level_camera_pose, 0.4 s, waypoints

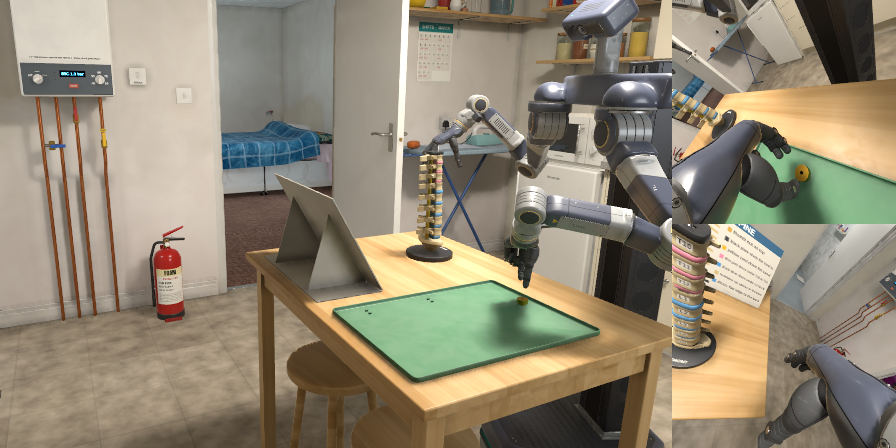R 380 270 1938, 0 100 0, -100 0 -5, 96, tips 15 -12 123, 21 106 124, 4 106 125, -13 107 122, -28 104 102. L 476 462 1295, 0 100 0, -25 0 -97, 38, tips 15 -20 125, 24 -73 125, 6 -73 126, -10 -40 66, -21 -39 59. Base. Camera 1275, 0 25 97, 100 -1 0
R595567734500600500400500495096t500500500i500500500m500500500r500500500l500500500 L619616574500600500475500403038t500500500i500500500m500500500r500500500l500500500 B500500500

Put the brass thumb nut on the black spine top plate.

R595567735 L619628574500600500473500404038i500501500r500500499
